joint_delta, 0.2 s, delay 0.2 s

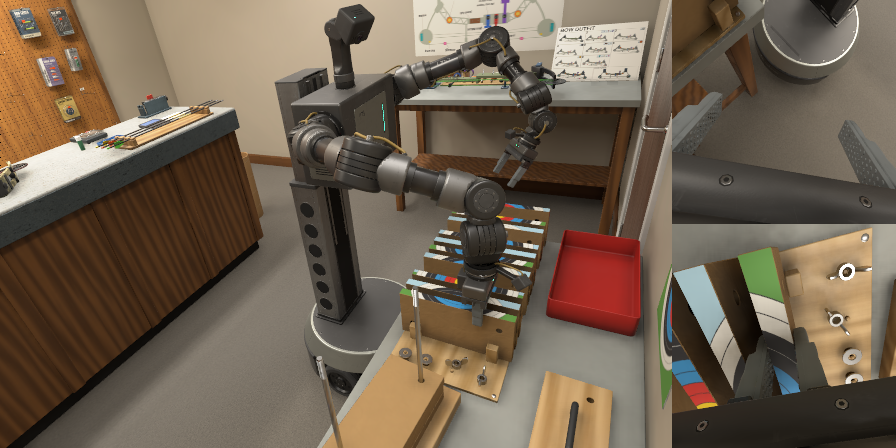R joints 105 41 -128 72 -67 19 -59, 592 -453 104, 0 0 -100, 0 -100 0, 20. L joints 112 23 -143 88 -38 53 -166, 500 216 125, -44 -30 -85, -57 82 0, 110. Torso joints 642. Base. Camera 761 -1162 785, -51 70 -50, 85 51 -14

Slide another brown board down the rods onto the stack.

R584494503500420542477480
